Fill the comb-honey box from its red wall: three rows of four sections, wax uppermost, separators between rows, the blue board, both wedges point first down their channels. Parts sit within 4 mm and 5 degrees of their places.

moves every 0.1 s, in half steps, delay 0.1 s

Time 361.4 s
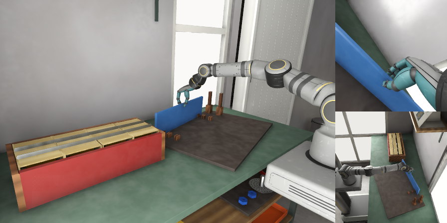C518 R516575525496600503420495559010t513526605i521548606m505549605e599525458

Rt501514496i499496498m499494498
Rt502517494i498494497m499493497
Rm499492497
Ri499493498
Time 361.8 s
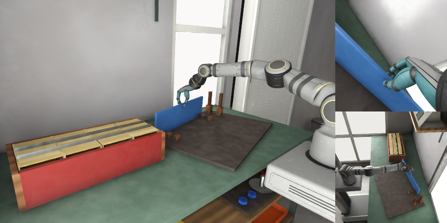C518 R516575525496600503420495559008t513528604i520548605m505548605e599525458

Rm500491496
Rt501514495
R500496500
R500478500
R500456500
R501426498501500503500
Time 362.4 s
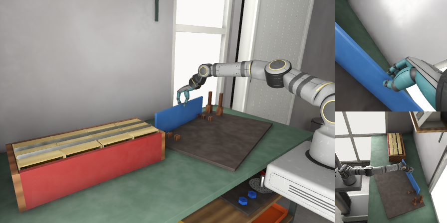C518 R516575525496600503420495559007t513528604i521548606m506548605e599525458

R501406498502500504500
R504390498504502505500
R503384495504504505500
R506384487502510504500
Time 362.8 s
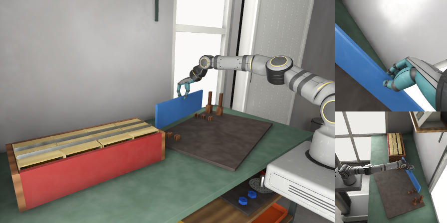C518 R515563525494600504420493560007t513528604i521548605m506548605e598521456

R508390481501518503500
R512406472498526499500
R514428466494534494500
R514452466493536493500
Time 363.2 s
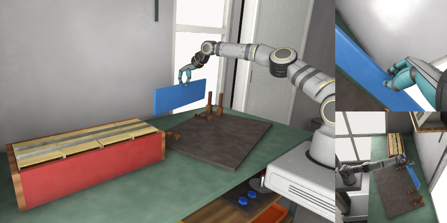C518 R516547523493600505425491565007t513528604i521548605m506548605e599513453

R511472469493532493500e499470480
R509486480496522495500
hold
hold
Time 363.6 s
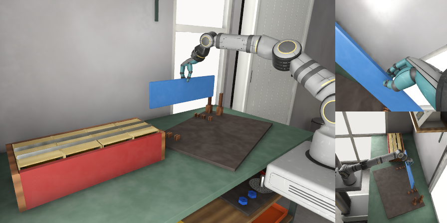C518 R518542518497600503436496577007t513528604i521548606m506548605e599507450

hold
hold
hold
hold
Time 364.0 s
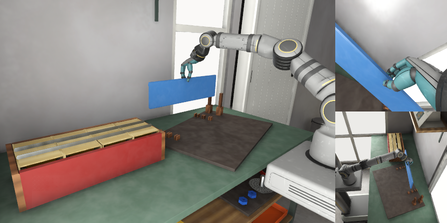C518 R518541517498600503438497578007t513528604i521548606m506548605e599507449

hold
R501498498
hold
hold
